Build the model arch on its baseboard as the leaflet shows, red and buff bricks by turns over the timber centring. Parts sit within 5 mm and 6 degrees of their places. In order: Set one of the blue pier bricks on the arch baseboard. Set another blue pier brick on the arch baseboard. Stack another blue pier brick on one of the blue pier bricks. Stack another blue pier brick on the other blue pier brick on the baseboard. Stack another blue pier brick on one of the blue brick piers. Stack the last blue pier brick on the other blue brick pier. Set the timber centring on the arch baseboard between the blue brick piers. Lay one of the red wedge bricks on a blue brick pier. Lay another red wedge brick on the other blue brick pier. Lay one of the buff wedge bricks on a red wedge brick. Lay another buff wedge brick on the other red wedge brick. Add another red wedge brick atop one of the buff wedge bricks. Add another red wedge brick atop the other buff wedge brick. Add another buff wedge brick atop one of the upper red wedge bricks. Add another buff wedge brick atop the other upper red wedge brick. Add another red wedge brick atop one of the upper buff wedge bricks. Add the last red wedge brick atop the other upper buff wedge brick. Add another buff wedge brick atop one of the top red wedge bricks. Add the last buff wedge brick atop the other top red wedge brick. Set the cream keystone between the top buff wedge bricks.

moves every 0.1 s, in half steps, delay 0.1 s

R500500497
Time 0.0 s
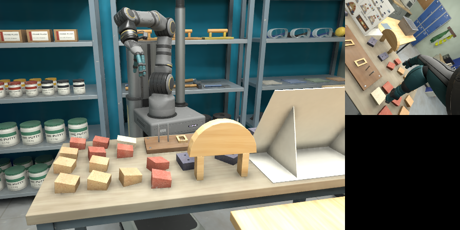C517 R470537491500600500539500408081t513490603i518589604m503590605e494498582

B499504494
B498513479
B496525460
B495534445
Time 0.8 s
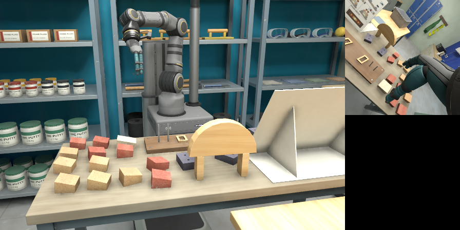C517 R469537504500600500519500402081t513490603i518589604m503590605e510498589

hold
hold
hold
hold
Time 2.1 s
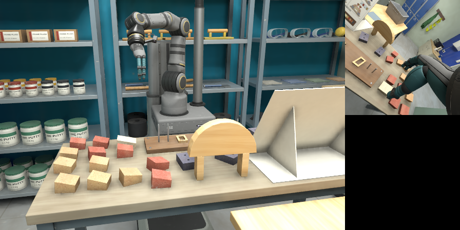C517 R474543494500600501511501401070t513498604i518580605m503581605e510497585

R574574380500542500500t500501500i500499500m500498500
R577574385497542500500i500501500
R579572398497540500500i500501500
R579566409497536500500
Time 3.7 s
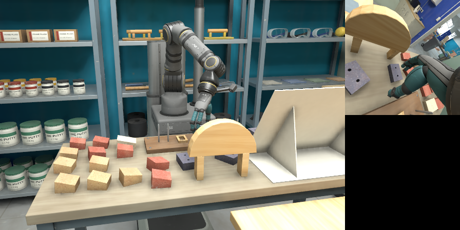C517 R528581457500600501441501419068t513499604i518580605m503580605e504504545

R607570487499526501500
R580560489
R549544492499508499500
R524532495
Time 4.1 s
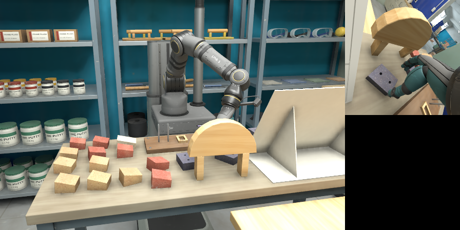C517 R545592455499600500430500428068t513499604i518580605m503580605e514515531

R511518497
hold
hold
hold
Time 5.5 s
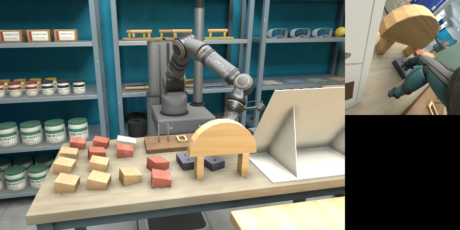C517 R546594455500600500430500429068t513499604i518580605m503580605e515516530

R454480478500516500500
R440480470500530500500
R430484466500540500500
R427490463500544500500
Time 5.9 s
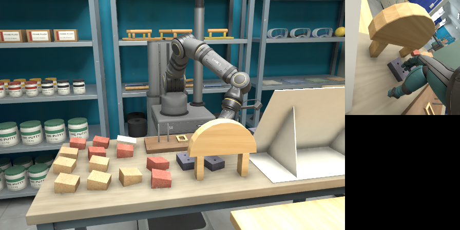C517 R540591452500600500424500435068t513499604i518580605m503580605e513517529

R438502466500536500500
R453510471500526500500
R471516481
R486516489
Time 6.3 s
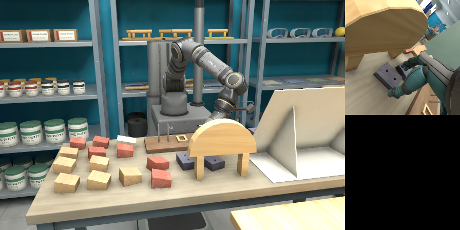C517 R531592447500600500413500450068t513499604i518580605m503580605e513521525

hold
R500506497499502501500
hold
hold
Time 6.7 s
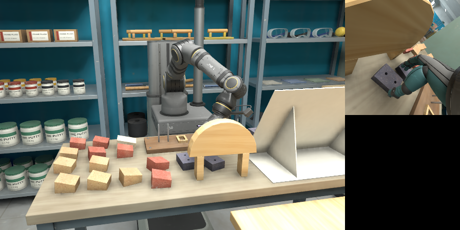C517 R530593446500600500412500452068t513499604i518580605m503580605e513522525

R500500500500500500500
hold
R499502499t500503500i500498500m500497500
R501512499t500505500i500496500m500495500
R504524496t500505500i500496500m500495500
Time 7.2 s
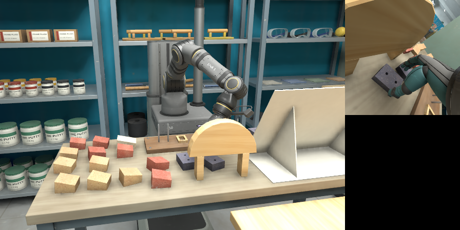C517 R530594446500600500412500452065t513501604i518579605m503578605e513522525

R507534493t500505500i500496500m500495500
R507538493t500505500i500496500m500495500
R504534493t500505500i500496500m500495500
R503526494t500505500i500496500m500495500
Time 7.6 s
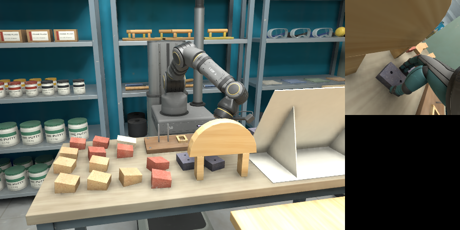C517 R531599445500600500412500452052t513508604i518573605m504571605e515525523

Rt500504500i500495500m500495500
R501508499t500499500m499500500
Rt500499500i500495500m500501500
Rt500506500i500497500m500498500
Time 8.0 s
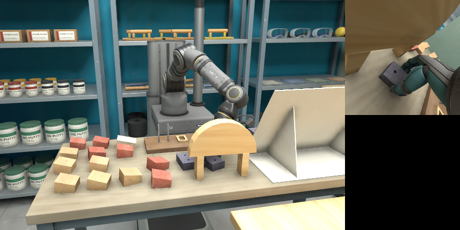C517 R532601444500600500412500452049t513508604i518569605m503570605e515526522

Rt501517498i500490499m500493499
Rt502527495i500484497m500490498
Rt502527494i500482497m500490498
R499498499t502528493i499481496m501488497
R500488500
R500474500e493494502
R500452500m500489498
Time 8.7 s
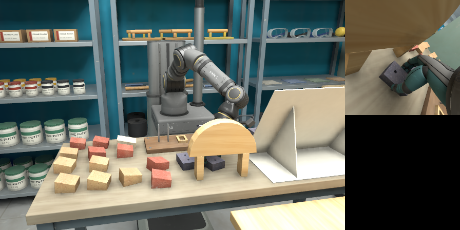C517 R532601444500600500412500452044t513511605i517568605m504568605e515526522

R497436500
R497432500
R497440500
R499458499
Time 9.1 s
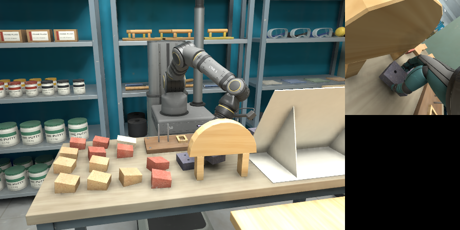C517 R532594444500600500412500452044t513511605i517568605m503568605e514524523

hold
hold
hold
hold
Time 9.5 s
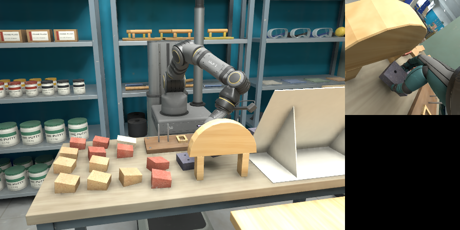C517 R532589444500600500412500452044t513511605i517568605m503568605e514523524

hold
R486488512
R475476523500496500500
R457466542500480500500
R445462555500460500500
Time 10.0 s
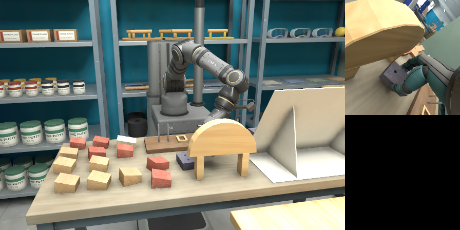C517 R531588445500600500412500452044t513511605i517568605m503568605e513521525

R431462566500440500500
R424462576501426501500
R420464581501420501500
R421466582503418500500
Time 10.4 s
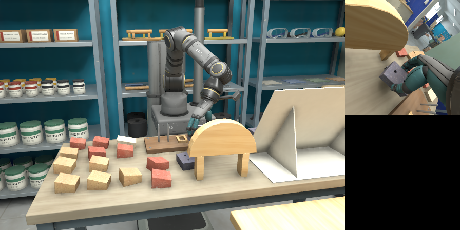C517 R520582455500600499431500428044t513511605i517568605m503568605e503504544

R426470574503426500500
R436474564500436500500
R447478549500446500500
R456482540499456501500
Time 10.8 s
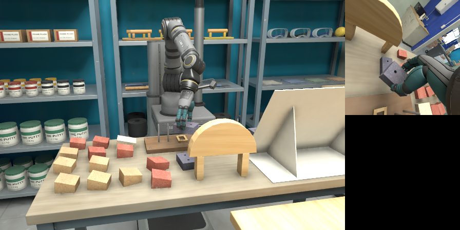C517 R510578466500600500463501407044t513511605i517568605m503568605e503497563

R461484535500462500500
R465486530500466500500
R467486529500468500500
R468488528500468500500
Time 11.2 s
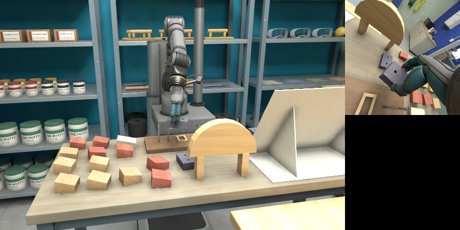C517 R505576471500600500480500402044t513511605i517568605m503568605e505496569

R467486529500468500500t501528493i500482497
R465488530501466501500
R462488533501462501500
R460488539500460500500
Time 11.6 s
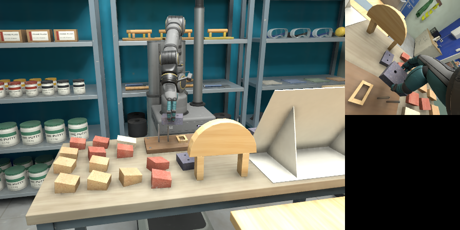C517 R500574476500600500496500400044t513511605i517568605m503568605e506496573

R458492540500466500500
R460498539499474499500
R469506529
R481510517500492500500
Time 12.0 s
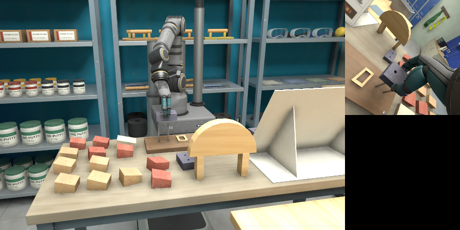C517 R493573482500600500516500401044t512511605i517568605m503568605e506496577

R490510507
hold
hold
hold
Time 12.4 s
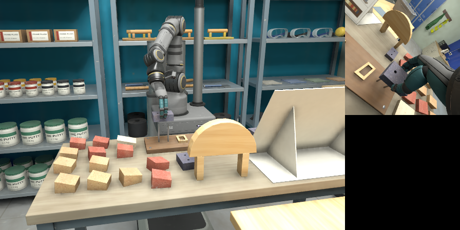C517 R491574484500600500518500402044t512511605i517568605m503568605e506496577

hold
hold
hold
R501498499
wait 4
R501506499
R501514499500502500500
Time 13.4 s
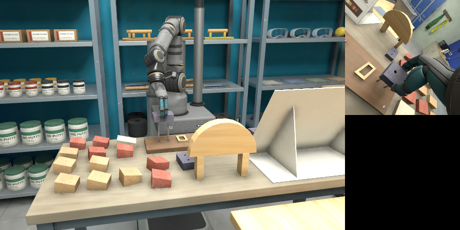C517 R491575484500600500518500402044t512511605i517568605m503568605e506496577

R501522499
R501526499
R501534499
R501544499
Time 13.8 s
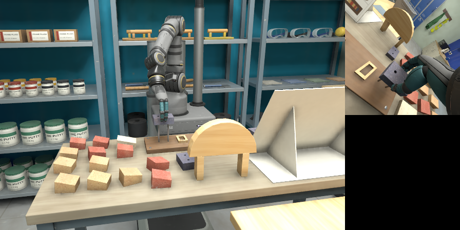C517 R492578484500600500517500401044t512511605i517568605m503568605e505496576

R500556500499500499500
R499566499
R499572499
R499572499
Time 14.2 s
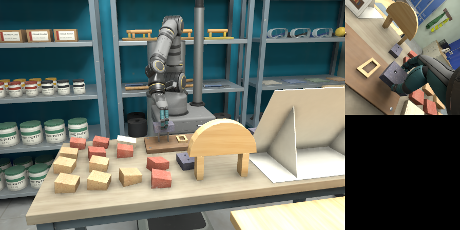C517 R492587483500600500517500401044t512511605i517568605m503568605e502496571

R500562500
R499548501
hold
R500514500
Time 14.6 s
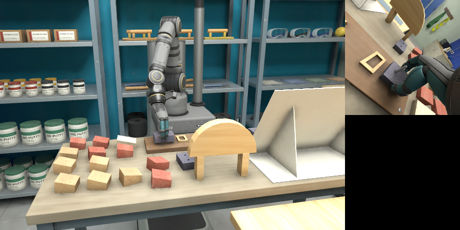C517 R492596484500600500517500401044t512511605i517568605m503568605e500497565

hold
hold
R499500499
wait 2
R499500499t501522496i500486498m500492498
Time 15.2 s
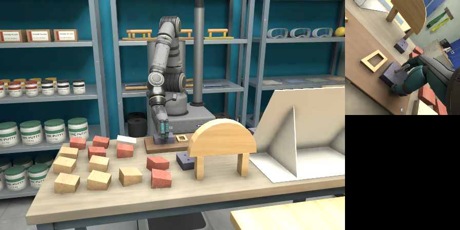C517 R492597484500600500517500401044t512511605i517568605m503568605e500497565

Rt500507500i500495500m500497500
Rt500499500i500501500m500501500
R500496500t500499500i500501500m500501500
R500480500t500499500i500502500m500502500
R500462500t500498500i500502500m500502500
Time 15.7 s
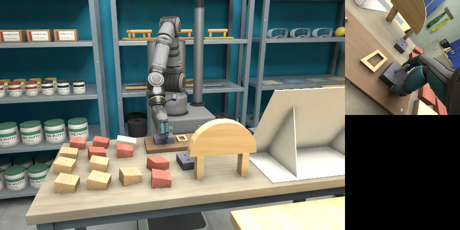C517 R492597483500600500517500401048t512509605i518569605m503570606e500497565

R500440500t500494500i500505500m500505500
R507426498t500490500i500510500m500510500
R530414492
R561408486i500504500m500504500
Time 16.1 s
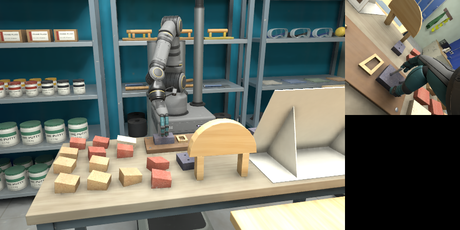C517 R492588484500600499517499401064t512501605i518577606m503577606e503496571

R596418481t500499500
R625436476
R645458473
R654474470
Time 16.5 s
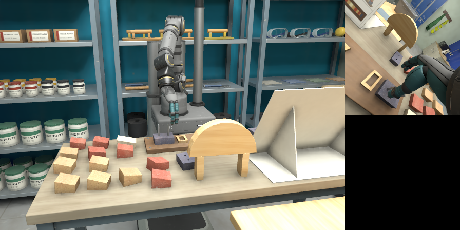C517 R506576481500600500517500402068t512498605i518579605m503579606e507496577

R652486472
R648494476
R642500482
R640502487
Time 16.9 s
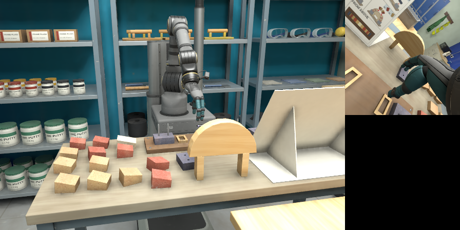C517 R528574477499600500517500401068t512499605i518579606m503579606e508496572

R641506494
R644506503e486510431
R650510514
R653512522499502499500
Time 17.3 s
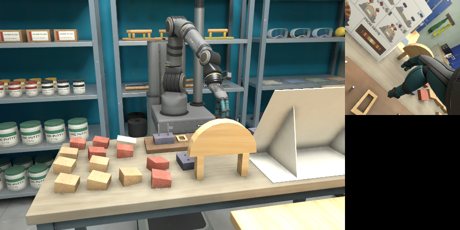C517 R550575477499600501517501402068t512499605i518579606m503579606e506497563

R655514535
R654516545
R650520558
R644522566
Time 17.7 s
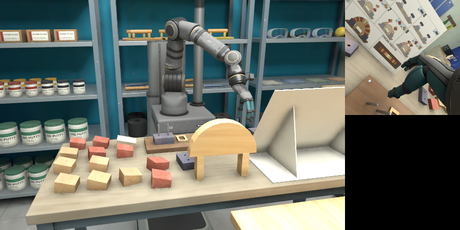C517 R570577481500600500517500401068t512499605i518579606m503579606e508500554

R640526576
R636528584
R632528591
R628530595e583546471
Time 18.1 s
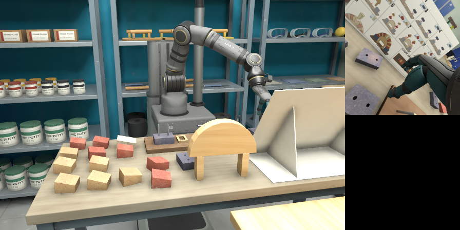C517 R591581492500600500516500401068t512499605i518579606m503579606e517505546

R625532598
R622534598
R621536597
R614538593
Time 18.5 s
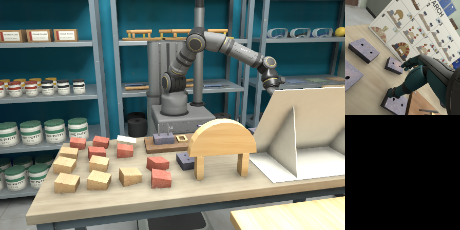C517 R611585506500600500516500401068t512499605i518579606m503579606e530512543

R595536577
R572534558
R545528534
R524522518
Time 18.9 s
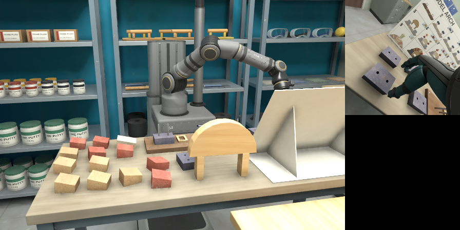C517 R626591519500600500516500401068t512499605i518579606m503579606e544521545

R511514505
hold
hold
hold
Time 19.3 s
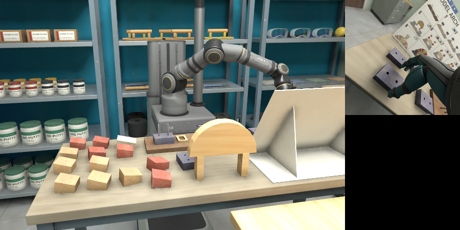C517 R630594521500600500516500401068t512499605i518579606m503579606e547523545

hold
hold
hold
R497498500
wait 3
R499512499t501503500i500496500m501496500
R501526499
R504540499t500503500i500496500m500495500
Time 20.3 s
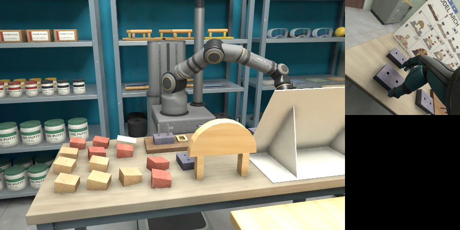C517 R630595521500600500516500401063t513501605i518576606m504577606e548524545

R507544498t500503500i500496500m500495500
R506538500t500503500i500496500m500495500
R506528500500502500500t500503500i500496500m500495500
Rt500503500i500496500m500495500
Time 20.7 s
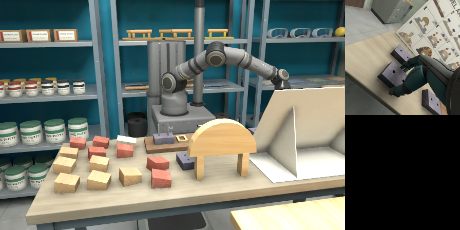C517 R631601521500600500516500401055t513504605i518572605m504571606e550527545

Rt500503500i500496500m500495500
Rt500503500i500495500m500500499
Rt500503500i500495500
R499500501t500503500i500501500m500501500
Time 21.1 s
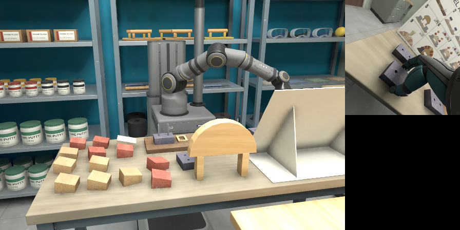C517 R631602521500600500516500401049t513507605i518568606m504569605e551528545

Rt500504500i500501500
Rt500508499i500493499m500497499
R499498499t501518498i500485498m500493499
R499488499t502526495i500480496m500490498
R499474499e493494496
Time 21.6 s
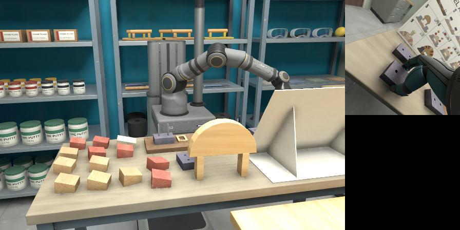C517 R631602521500600500516500401045t513510605i518567605m504568605e551528545

R499452499t502528494i499479496m500490498e489486497
R499436499i499480496
R499432499
R499440499
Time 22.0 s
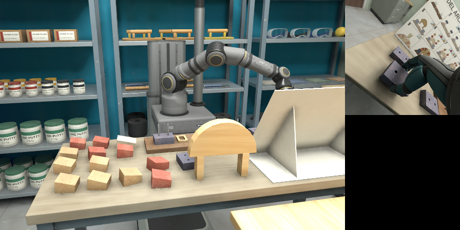C517 R631595521500600500516500401044t512510605i518566605m503567605e549525545

R497458500
hold
hold
hold
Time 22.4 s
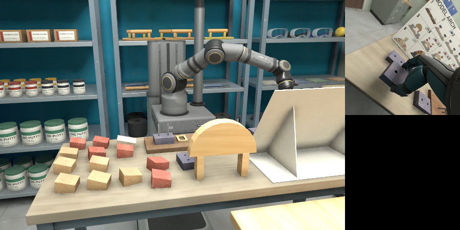C517 R631590522500600500516500401044t512510605i518566605m503567605e548524546

hold
R484486493
R466476487
R433466474
R400460462
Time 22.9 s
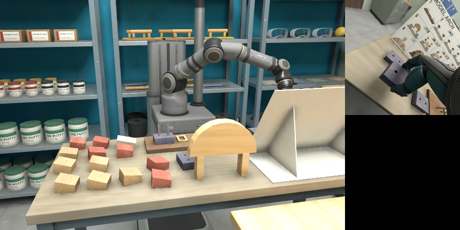C517 R628588520500600500516500401044t512510605i518566605m503567605e544520545

R376460453e394422501
R360462449e384422514
R355464446
R352466446
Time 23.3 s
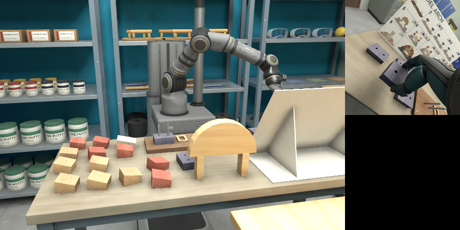C517 R609582513501600500516500401044t512510605i518566605m503567605e528508546

R352466446501500501500
R352466446
R352466446
R352466446
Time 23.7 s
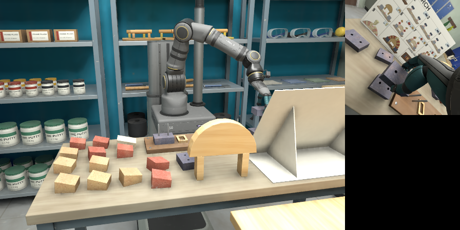C517 R587577505501600500516500401044t512510605i518566605m503567605e514499558

R355470446500502500500
R363474449
R386486457
R413496466
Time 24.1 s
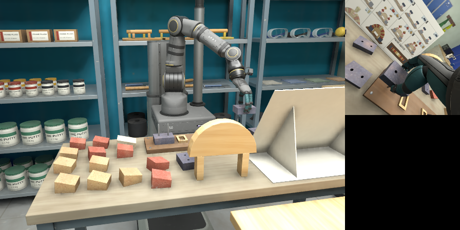C517 R567574497501600500516500401044t512510605i518566605m503567605e510496575

R446508478
R470512488500500500500t503528493
R489512495
R494506497
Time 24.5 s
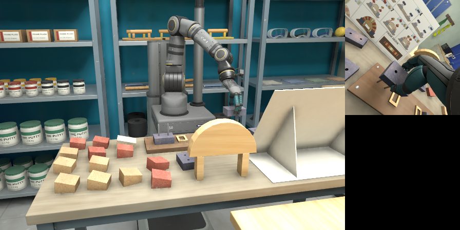C517 R560575495501600500516500401044t513510605i518566605m503567605e510496577

hold
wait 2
R500506500
R500514500
R500522500
